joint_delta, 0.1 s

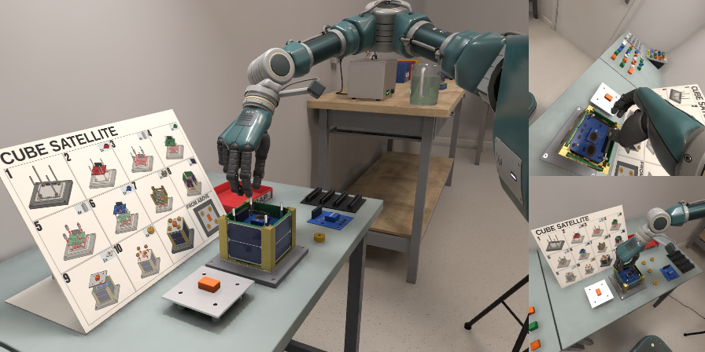R joints 116 49 -121 108 124 -41 -37, 492 -71 164, 1 1 -100, 22 98 1, 27, tips 15 26 125, 24 68 125, 7 68 125, -10 41 65, -22 39 60. Torso joints 630. Base. Camera 269 620 420, 26 -91 -31, -96 -27 -1

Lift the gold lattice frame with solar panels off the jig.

R494534489506499491469499t500500500i500500500m500500500r500499501l501500500 B500500500
